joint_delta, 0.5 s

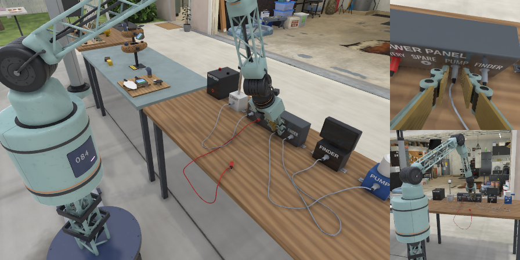R joints -30 59 103 -46 -19 24, 810 542 68, 33 47 -82, 82 -58 0, 28. Torso joints 248. Base. Camera 775 -514 742, -28 77 -57, 94 35 0

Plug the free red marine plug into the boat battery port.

R515482517412488536500 B500500500
